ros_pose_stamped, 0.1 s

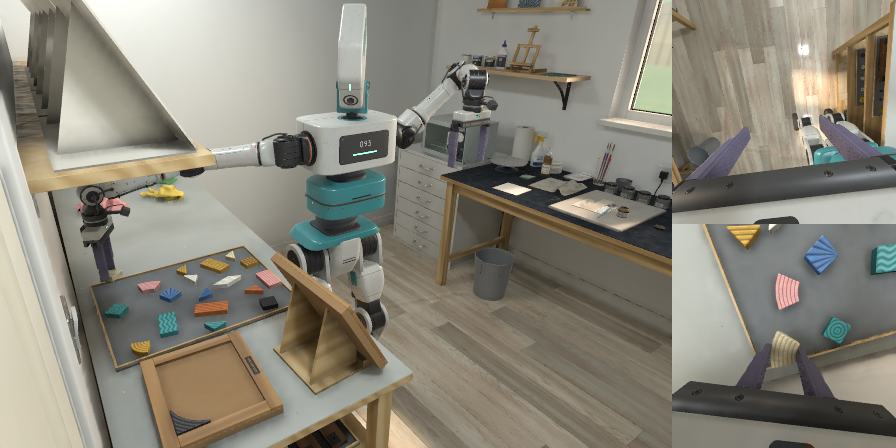R -93 -808 86, 1 0 -100, 90 -43 1, 47. L 339 280 382, 0 0 -100, 0 -100 0, 128. Base. Camera 1317 -900 804, -76 51 -41, 55 83 1
right_pose: {position: {x: -0.0928, y: -0.8084, z: 0.0857}, orientation: {x: 0.845, y: 0.534, z: 0.002, w: 0.002}}
right_gripper: {position: 0.0472}
left_pose: {position: {x: 0.3393, y: 0.2803, z: 0.3824}, orientation: {x: -1.000, y: 0.000, z: 0.000, w: 0.000}}
left_gripper: {position: 0.1280}
base: {forward: 0.0000, left: 0.0000, turn_left: 0.000}

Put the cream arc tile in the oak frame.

right_pose: {position: {x: -0.0933, y: -0.8085, z: 0.0857}, orientation: {x: 0.845, y: 0.534, z: 0.001, w: 0.002}}
right_gripper: {position: 0.0375}
left_pose: {position: {x: 0.3394, y: 0.2804, z: 0.3823}, orientation: {x: -1.000, y: 0.000, z: 0.000, w: 0.000}}
base: {forward: 0.0085, left: 0.0000, turn_left: 0.000}
